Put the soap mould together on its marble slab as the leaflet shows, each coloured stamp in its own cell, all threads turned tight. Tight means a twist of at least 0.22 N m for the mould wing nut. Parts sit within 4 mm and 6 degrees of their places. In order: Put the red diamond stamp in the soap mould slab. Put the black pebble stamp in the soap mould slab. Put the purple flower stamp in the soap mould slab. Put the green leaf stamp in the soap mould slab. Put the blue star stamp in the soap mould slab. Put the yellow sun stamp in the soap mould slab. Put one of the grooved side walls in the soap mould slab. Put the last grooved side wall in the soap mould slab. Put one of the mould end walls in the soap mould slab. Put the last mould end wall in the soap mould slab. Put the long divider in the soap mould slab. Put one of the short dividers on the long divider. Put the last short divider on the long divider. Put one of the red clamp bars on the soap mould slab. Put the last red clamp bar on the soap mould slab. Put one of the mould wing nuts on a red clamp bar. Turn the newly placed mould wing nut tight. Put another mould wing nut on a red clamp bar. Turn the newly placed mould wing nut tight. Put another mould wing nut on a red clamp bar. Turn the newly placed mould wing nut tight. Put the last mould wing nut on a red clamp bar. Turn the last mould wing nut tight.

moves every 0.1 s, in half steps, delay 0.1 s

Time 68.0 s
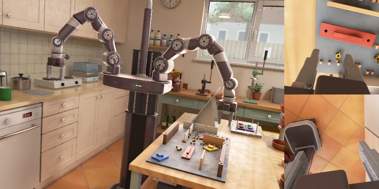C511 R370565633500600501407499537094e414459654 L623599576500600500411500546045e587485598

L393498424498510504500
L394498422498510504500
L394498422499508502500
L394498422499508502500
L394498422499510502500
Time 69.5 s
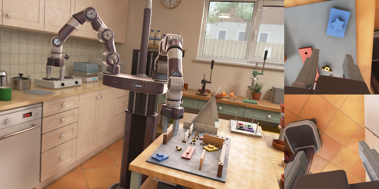C511 R370565632500600501407500537094e414459654 L539601512500600500425500566045e537498564

L481558485
L496552495
L500536500497502501500
L502516501
L502504501
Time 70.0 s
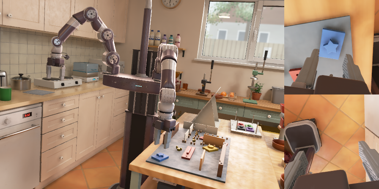C511 R370565633500600501407500537094e414459654 L535613509500600500426500567045e536508561

hold
hold
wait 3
L503498504
hold
hold
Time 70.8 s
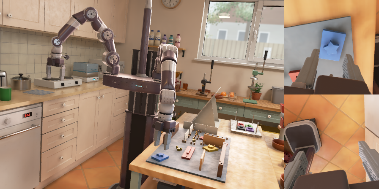C511 R370565633500600501407500537094e414459654 L535613509500600500426500567045e536508561

hold
L500506500
L501516498499498502500
L501528498
L501534498
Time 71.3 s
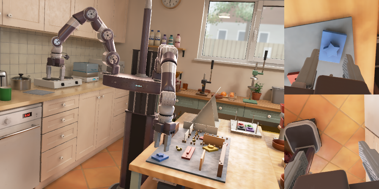C511 R370565633500600501407500537094e414459654 L535617508499600499425500566045e536512560

L500532500
L500524500
L502516501
L502508501
hold
